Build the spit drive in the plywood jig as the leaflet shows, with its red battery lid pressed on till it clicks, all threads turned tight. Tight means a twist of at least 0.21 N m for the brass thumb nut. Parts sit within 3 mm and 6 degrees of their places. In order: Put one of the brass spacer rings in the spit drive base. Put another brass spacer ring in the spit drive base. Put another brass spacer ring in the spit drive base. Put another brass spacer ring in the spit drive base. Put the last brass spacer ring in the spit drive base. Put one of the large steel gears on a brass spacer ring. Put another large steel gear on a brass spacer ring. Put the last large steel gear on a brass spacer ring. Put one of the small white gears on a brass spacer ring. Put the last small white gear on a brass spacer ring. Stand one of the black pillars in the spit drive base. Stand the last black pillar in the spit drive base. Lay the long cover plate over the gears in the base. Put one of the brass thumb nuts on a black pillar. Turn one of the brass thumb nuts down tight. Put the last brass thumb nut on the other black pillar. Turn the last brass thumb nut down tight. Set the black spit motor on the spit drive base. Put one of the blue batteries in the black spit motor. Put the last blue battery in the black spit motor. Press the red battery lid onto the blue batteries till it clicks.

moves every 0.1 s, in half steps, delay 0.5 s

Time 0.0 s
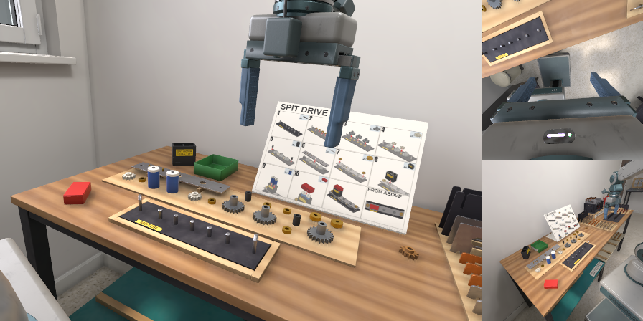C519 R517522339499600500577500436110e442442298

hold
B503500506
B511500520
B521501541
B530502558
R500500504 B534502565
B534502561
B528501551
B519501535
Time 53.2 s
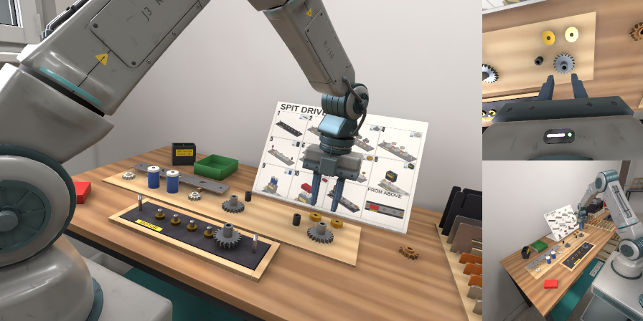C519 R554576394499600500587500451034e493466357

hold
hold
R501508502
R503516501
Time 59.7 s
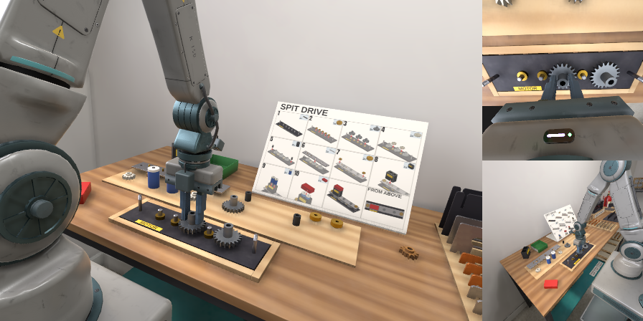C519 R482587390500600500592500462029e462451352

R504468503
R510442513
R520428528500500500503
R537438553
R551460573
R562482588
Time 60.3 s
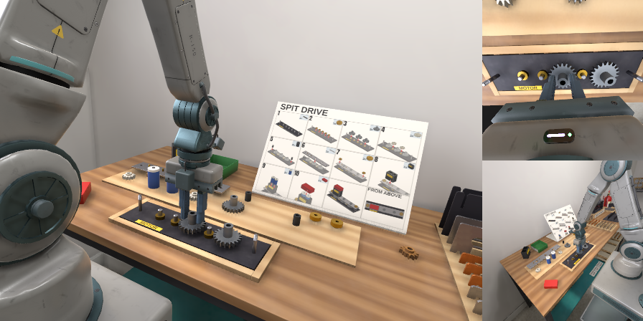C519 R482585390500600500592500462028e461451351

R563496590500500500505
R562510588
R557524582
R541542558
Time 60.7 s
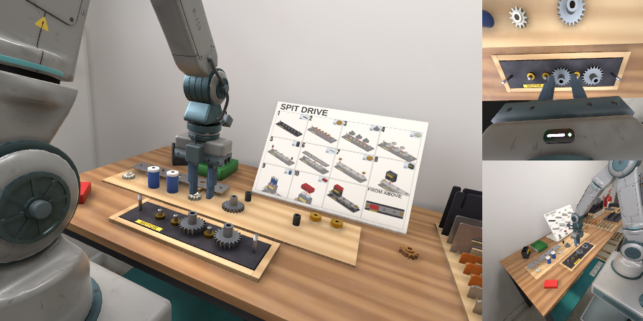C519 R487573397500600500592500462031e459448345

R522550532
R508542512
R502526504
R501514502
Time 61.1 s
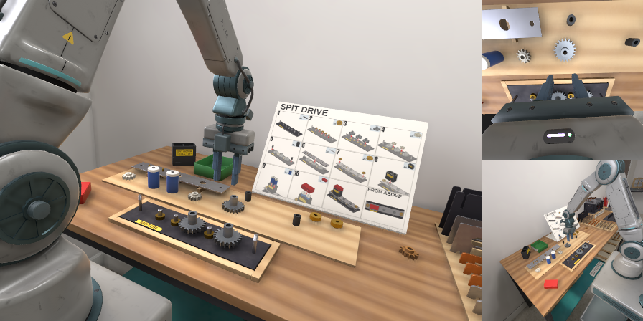C519 R499573415500600500592500462036e465454356

R499508498
hold
hold
hold
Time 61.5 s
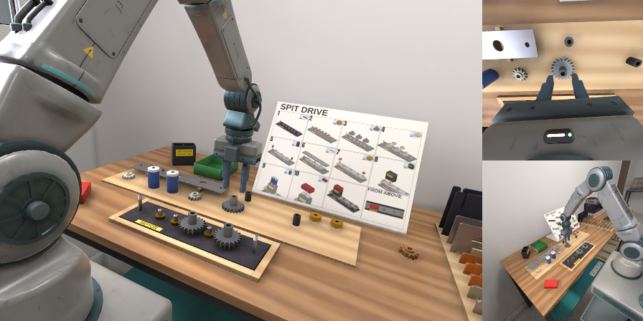C519 R504581421500600500592500462036e471461366

R500508500
R500516500
R500528500
R500534500
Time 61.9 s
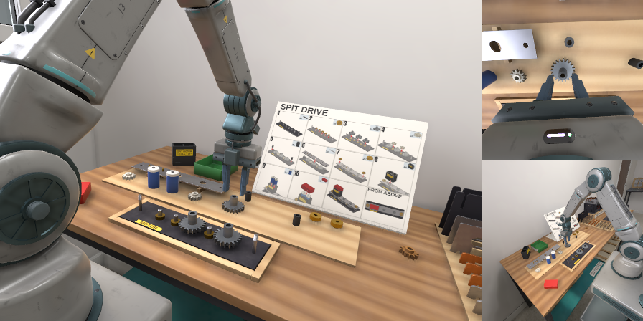C519 R504583421500600500592500462036e471462367

R500532500
R500524500
hold
hold
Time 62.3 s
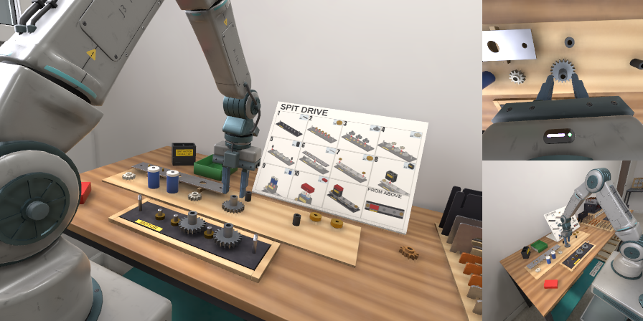C519 R504585421500600500592500462036e472463367

R500500500
R500500500500500500474
hold
hold
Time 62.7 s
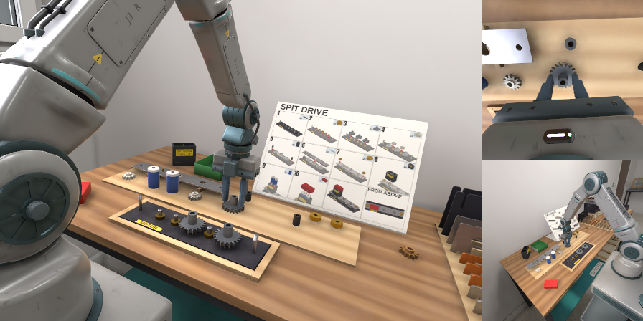C519 R504590421500600500592500462036e473465370

hold
hold
hold
R500484500
R496464497
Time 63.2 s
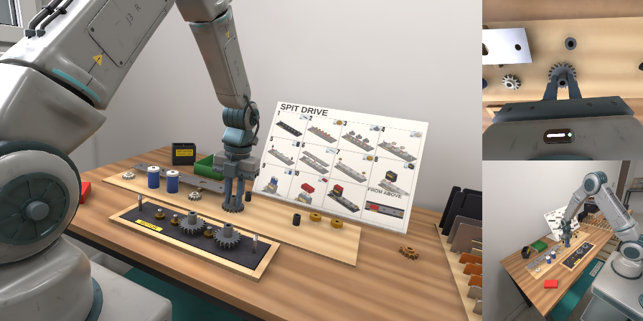C519 R504591421500600500592500462019e473466371

R482434491
R461418479500498500500
R432430464500496500500
R411458452500494500500
R396484445498492501500
R393494447500492500500
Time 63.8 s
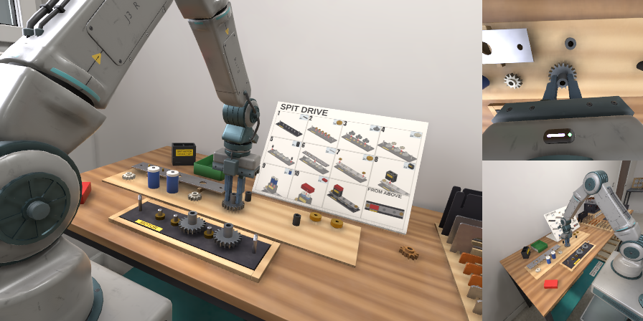C519 R503588421500600500592500462019e473464369

R392498445500494500500
R395500446500494500500
R414514455498494501500
R437528466
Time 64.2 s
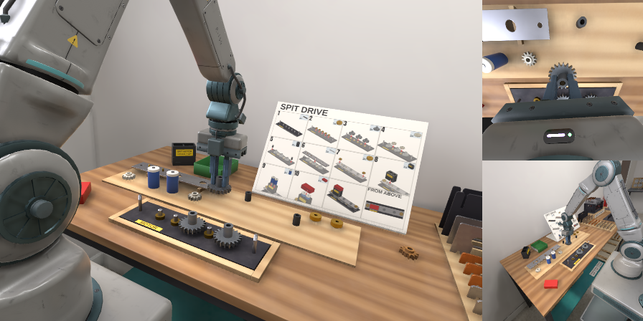C519 R492575414500600501593500464019e463454358

R465532483
R486524493
R497514499
R502508499
